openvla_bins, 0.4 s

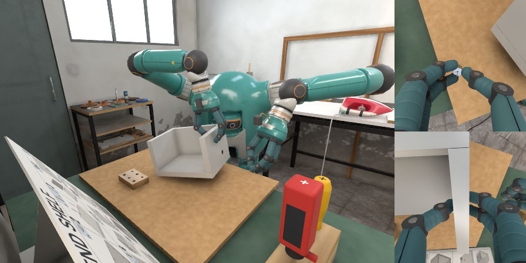R 49 19 662, 23 95 22, 87 -10 -49, 11, tips 0 -14 144, 12 15 146, -12 15 146. L 161 98 595, -45 89 6, -44 -28 85, 4, tips 0 10 146, 12 -11 147, -12 -10 147. Base. Camera 391, -3 -95 -32

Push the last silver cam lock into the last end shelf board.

90 89 135 100 146 77 0 128 128 128 128 128 128 128 128 128 89 73 149 129 183 148 0 128 128 128 128 128 128 128 128 128 128 128 128
